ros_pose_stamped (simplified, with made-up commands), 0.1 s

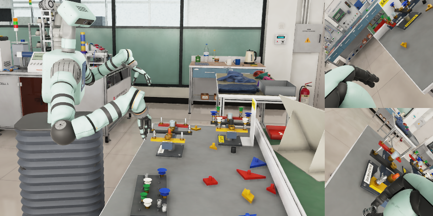R 364 -316 941, 1 0 -100, 58 81 1, 3, tips 12 26 105, 14 48 105, 6 37 54. L 401 411 1038, 0 0 -100, -98 17 0, 81, tips 13 10 103, 18 -89 104, 3 -90 105. Base. Camera 252 -1683 1382, 13 96 -23, 99 -13 1
right_pose: {position: {x: 0.3643, y: -0.3156, z: 0.9413}, orientation: {x: 0.305, y: 0.952, z: 0.002, w: 0.003}}
right_gripper: {position: 0.0035}
right_thumb: {thumb_x: 0.0123, thumb_y: 0.0264, thumb_z: 0.1046}
right_index: {index_x: 0.0141, index_y: 0.0479, index_z: 0.1054}
right_middle: {middle_x: 0.0057, middle_y: 0.0370, middle_z: 0.0541}
left_pose: {position: {x: 0.4005, y: 0.4112, z: 1.0378}, orientation: {x: -0.643, y: 0.766, z: 0.000, w: 0.000}}
left_gripper: {position: 0.0806}
left_thumb: {thumb_x: 0.0127, thumb_y: 0.0103, thumb_z: 0.1033}
left_index: {index_x: 0.0178, index_y: -0.0890, index_z: 0.1043}
left_middle: {middle_x: 0.0034, middle_y: -0.0895, middle_z: 0.1053}
base: {forward: 0.0000, left: 0.0000, turn_left: 0.000}

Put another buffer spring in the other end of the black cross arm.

right_pose: {position: {x: 0.3778, y: -0.2678, z: 0.9596}, orientation: {x: 0.305, y: 0.952, z: 0.007, w: 0.003}}
right_gripper: {position: 0.0000}
right_thumb: {thumb_x: 0.0137, thumb_y: 0.0383, thumb_z: 0.1009}
right_index: {index_x: 0.0152, index_y: 0.0374, index_z: 0.1014}
right_middle: {middle_x: 0.0057, middle_y: 0.0380, middle_z: 0.0523}
left_pose: {position: {x: 0.4004, y: 0.4113, z: 1.0380}, orientation: {x: -0.643, y: 0.766, z: 0.000, w: 0.000}}
base: {forward: -0.0001, left: -0.0001, turn_left: 0.000}
